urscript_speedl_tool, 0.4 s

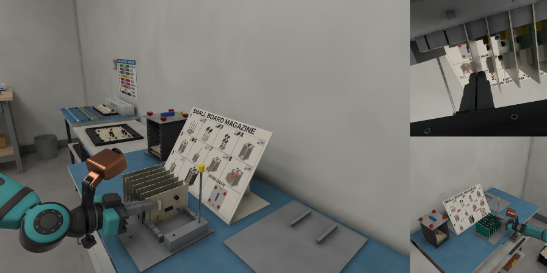R -141 378 528, 76 17 63, -63 -2 77, 1. Base. Camera 463, 1 32 95, 100 -4 0

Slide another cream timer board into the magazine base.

speedl(in_tool([-0.063, 0.003, -0.057, 0.00, 0.00, 0.00]), a=5)
rq_move(255)
set_base([0.000, 0.000, 0.000])
